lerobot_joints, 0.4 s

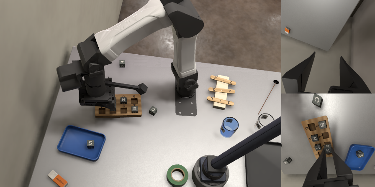R joints 22 8 110 62 90 17, 296 -194 59, 0 -1 -100, -8 100 -1, 19. L joints -17 -23 126 46 72 -9, 319 329 129, 57 -15 -81, 1 98 -18, 75. Camera 217 345 973, 0 -54 -84, -100 -4 3
{"right_j1.pos": 21.6, "right_j2.pos": 8.4, "right_j3.pos": 109.9, "right_j4.pos": 62.2, "right_j5.pos": 90.5, "right_j6.pos": 16.9, "right_grip.pos": 26, "left_j1.pos": -16.6, "left_j2.pos": -23.4, "left_j3.pos": 125.6, "left_j4.pos": 45.7, "left_j5.pos": 71.9, "left_j6.pos": -8.9, "left_grip.pos": 100}

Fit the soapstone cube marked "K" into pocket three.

{"right_j1.pos": 20.8, "right_j2.pos": 9.1, "right_j3.pos": 111.8, "right_j4.pos": 59.4, "right_j5.pos": 90.5, "right_j6.pos": 16.1, "right_grip.pos": 21, "left_j1.pos": -16.6, "left_j2.pos": -23.4, "left_j3.pos": 125.6, "left_j4.pos": 45.7, "left_j5.pos": 71.9, "left_j6.pos": -8.9, "left_grip.pos": 100}
